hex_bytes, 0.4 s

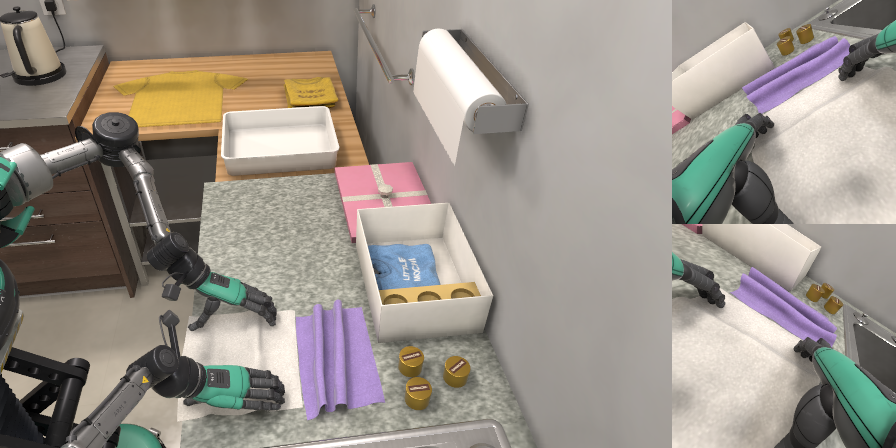R -185 893 562, -1 98 18, 98 -2 17, 96, tips 15 -37 106, 21 130 107, 4 131 108, -13 131 104, -30 123 86. L -213 893 725, 3 98 -17, -100 2 -10, 96, tips 15 37 106, 21 -130 107, 4 -131 108, -13 -131 104, -31 -125 83. Base. Camera 890, 0 64 77, 100 0 0

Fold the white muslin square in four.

81D7FA7738008008000008008008008008008008008008008008008008008008008157FD77F8008008000008008008008008008008007F0800800800800800800800800800800
